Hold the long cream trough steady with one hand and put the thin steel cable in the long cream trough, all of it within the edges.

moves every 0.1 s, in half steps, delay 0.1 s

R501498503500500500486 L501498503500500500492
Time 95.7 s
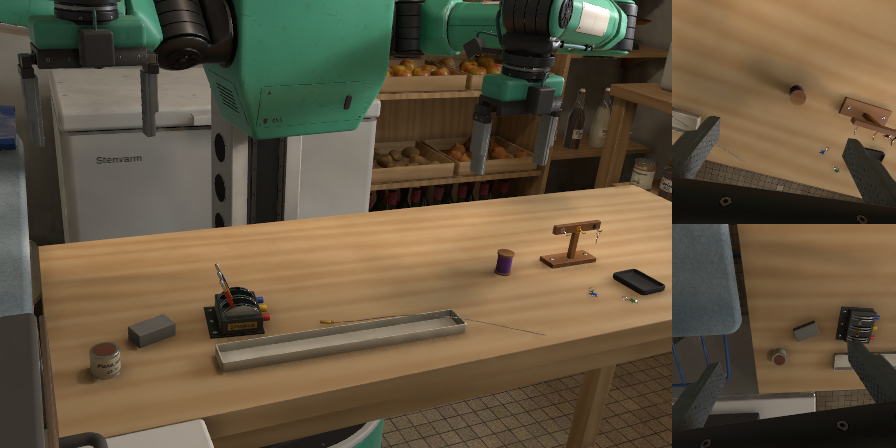C524 R437561440500600499586500550110e363528493 L569579487500600500586500551110e620535564

R507500504500504500500 L499500502499496502500
R515504506500512500482 L496502498501492503483
R530512507500526500500 L491506491502482505500
R548522507500540500485 L483508485504472509478
R571532507500554500500 L476514476504462513500
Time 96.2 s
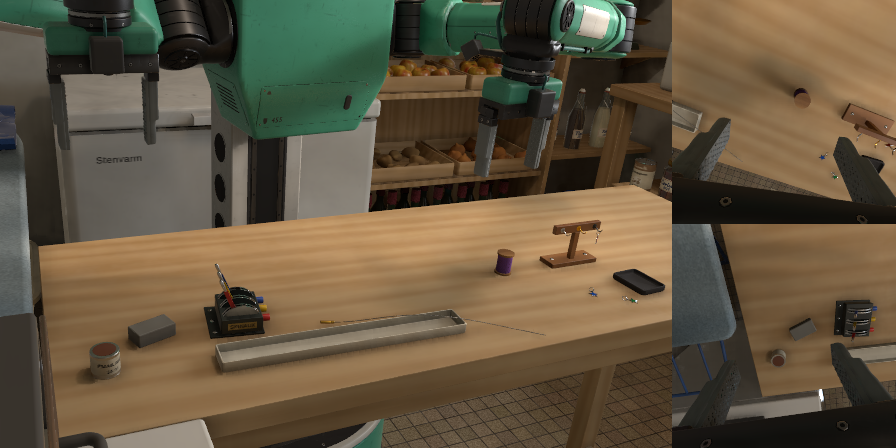C524 R442563440500600499593500538072e365527492 L567580486497600501581502559085e619536563

R588542509500564500486e555468463 L471518469503456515492
R597548512500570500500 L468522466503452515500
R599550513500570500486 L466524465505450516492
R599554513500570500500 L466524465505450516500
R600558511498570499485e586480456 L466526465505452516491
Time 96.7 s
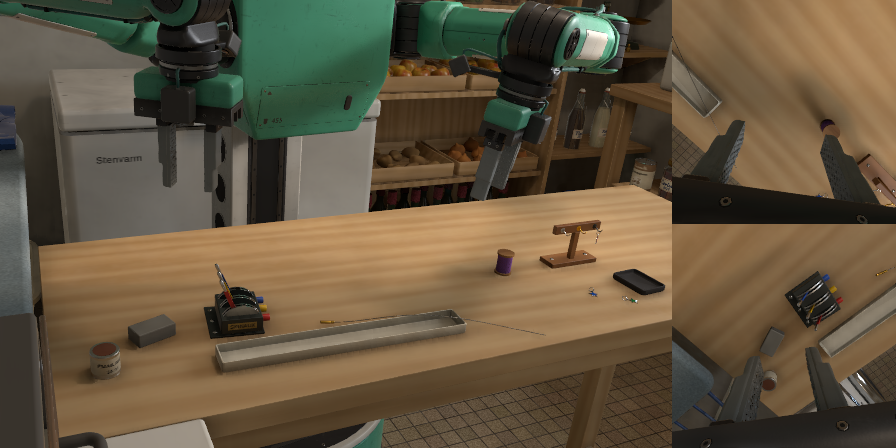C524 R468578442499600500596501472039e383520480 L558586475480598502544507590068e613542555

R600560511498572499500e589484458 L471528465503452515500
R597564512498572499500e593490460 L471532465503450515500
R592568509498570499500e594500463 L472534467503450515500
R588572509498570499500e593506467 L473538470505452516500
R579576509498568499500 L479538476503454515500
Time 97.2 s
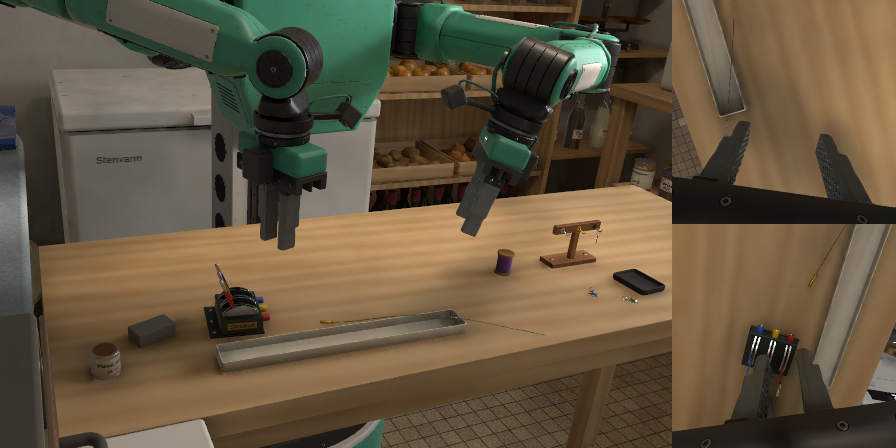C524 R491594444499600500564500423024e402517472 L551594466469595495503506600059e610548552

R566576507498562499500 L485538481503456515500
R548570507498554499500 L489534487503462513500
R529560504499544497500 L492530494502470510500
R514544503499530497500 L496520498501480507500
R505528503498518499500 L497512501500486504500
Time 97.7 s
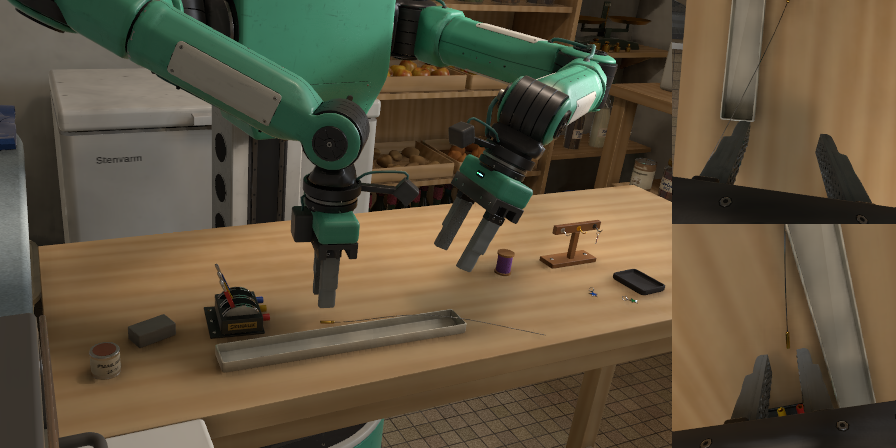C524 R505613445500600500519500402024e420522466 L547604462461591486468501595059e610556552

R504514502500510500500 L499506502
R501504503500504500500 L501500503500498500500
hold
R499498502
hold
L499498502
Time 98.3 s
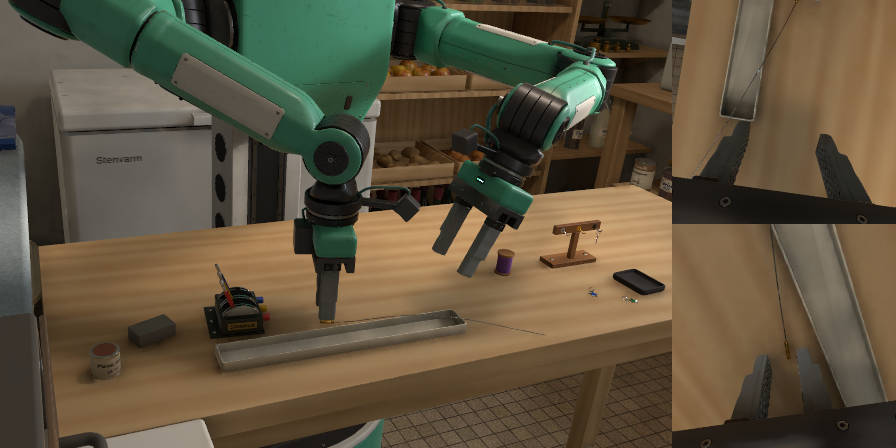C524 R505616445500600500513500401024e422524465 L547605462461591485464500593059e611557553

R501496503
R500496504 L500498504
R500496504 L500496504
hold
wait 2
R501498503500500500494
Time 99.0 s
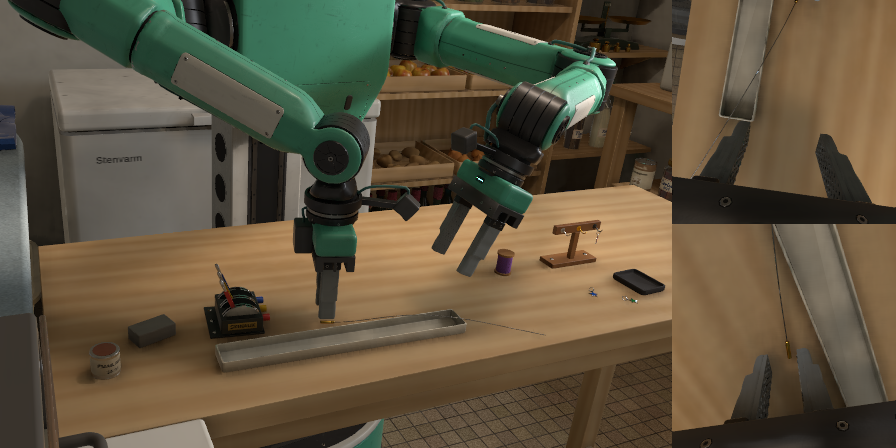C524 R505616445500600500513500401024e422524465 L547605462461591485464500593059e611557553

R500502500500502500500
R500506500
R500508500500502500500
R500508500500502500500
R500510500500502500500
